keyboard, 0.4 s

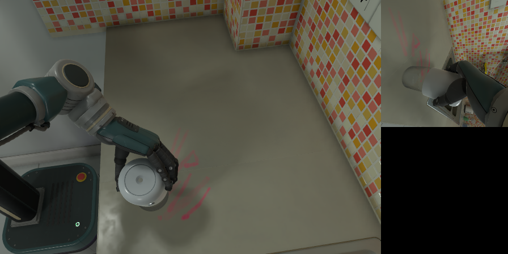R -104 513 230, 6 79 -61, 99 3 12, 78, tips 16 0 126, 21 95 127, 4 92 126, -13 91 122, -27 92 108. Camera 633, -3 82 57, 100 3 0

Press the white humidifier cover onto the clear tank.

> a2 f1 w10 k2 x15
